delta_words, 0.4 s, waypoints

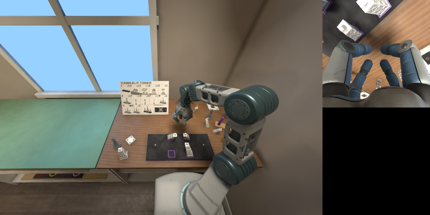R 143 598 470, 1 100 4, -7 -4 100, 32, tips 0 -26 158, 25 0 157, 0 25 158, -25 0 157. Base. Head 0 45. Camera 754, 0 71 71, 100 0 0

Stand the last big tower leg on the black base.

R right 74 away 133 tipaway 4 ccw 5 tipright 1 open 1t500500500i500500500m500500500r500500500 B500500500
